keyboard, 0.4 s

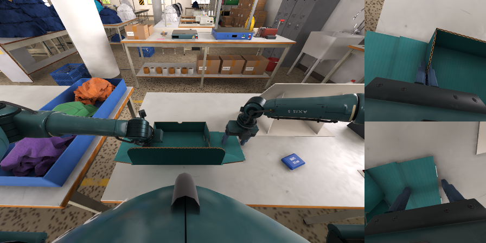R 239 472 337, -7 100 1, 100 7 -1, 80. L -132 462 344, 1 88 48, 100 -1 0, 3. Base. Head 1 45. Camera 1287, 0 71 71, 100 0 0

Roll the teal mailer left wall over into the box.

R> a11 r10 j2 x1 L> r1 l1 x2
